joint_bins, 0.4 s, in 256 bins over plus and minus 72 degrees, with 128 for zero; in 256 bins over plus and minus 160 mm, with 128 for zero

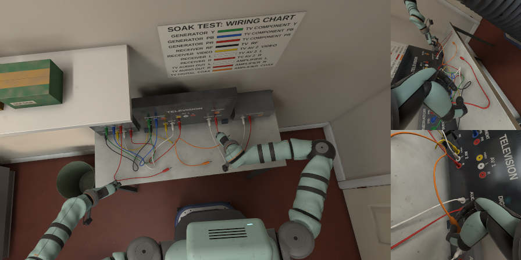R joints 87 53 -90 123 57 -85 85, 493 -105 90, 23 -32 -92, 81 58 0, 1, tips 15 29 90, 15 48 91, 6 37 53. L joints 73 126 -101 130 158 -24 -110, 340 400 123, 38 12 -92, -30 95 0, 8, tips 15 -25 91, 15 -54 92, 5 -37 62. Torso joints 200. Base. Camera 226 63 1218, 28 -3 -96, -11 -99 0

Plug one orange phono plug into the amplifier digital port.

124 157 125 125 117 186 67 0 128 129 128 128 127 128 128 128 127 128 128 128 128 128 128 128 26 128 128 128 128 128 128 128 128 128 128 128 128 128
